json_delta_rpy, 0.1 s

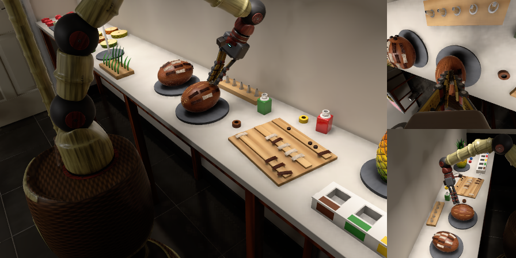R 552 74 983, -39 33 -86, 19 -88 -42, 11. Base. Camera 48 -921 1510, 30 77 -55, 90 -43 -11

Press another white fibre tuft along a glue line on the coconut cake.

{"arm": {"position": {"x": -0.2, "y": -0.9, "z": -0.3}, "grip": 0.07}}
